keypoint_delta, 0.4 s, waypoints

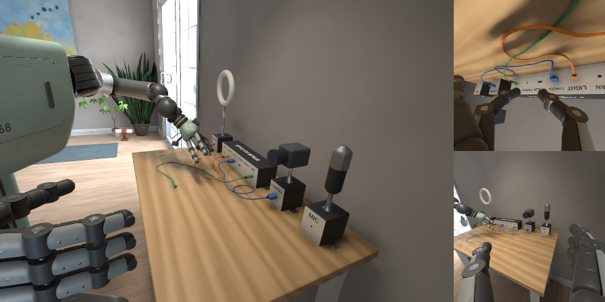R -144 152 194, 64 7 77, 77 -4 -63, 126, tips 0 -75 145, 23 74 147, 0 74 147, -23 74 147. L -53 319 836, 73 67 -12, 15 2 99, 28, tips 0 24 145, 23 -101 130, 0 -23 146, -23 -102 130. Base. Camera 426, 2 35 93, 100 -6 0

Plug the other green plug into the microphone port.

R500500500500500500500500500 L493501503505497472487496468t500500500i500499499m500500500r500498498 B500500500
